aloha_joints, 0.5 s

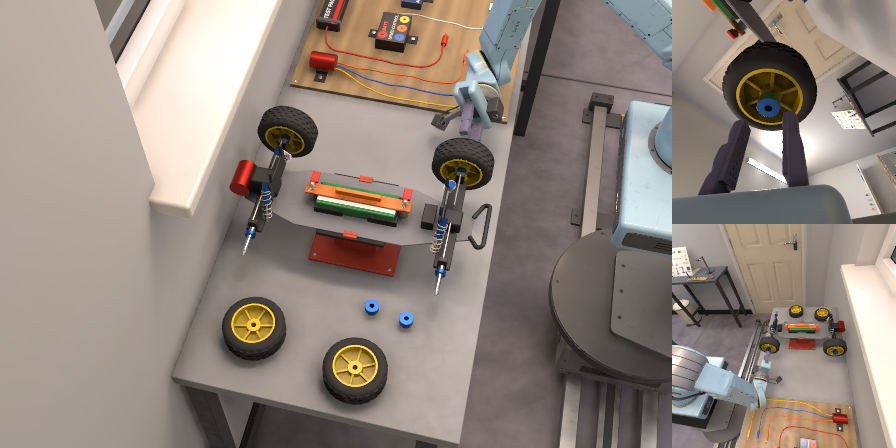R joints 10 49 8 122 53 102 95, 479 169 114, 0 100 0, -45 0 -89, 34. Torso joints 494. Base. Camera 463 1164 1301, 15 -53 -83, -97 -25 -2
[0.172, 0.852, 0.148, 2.132, 0.926, 1.778, 1.655, 0.48, 0.494, 0.000, 0.000, 0.000]

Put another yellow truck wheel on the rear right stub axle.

[0.168, 0.823, 0.144, 2.128, 0.951, 1.732, 1.567, 0.48, 0.494, 0.000, 0.000, 0.000]
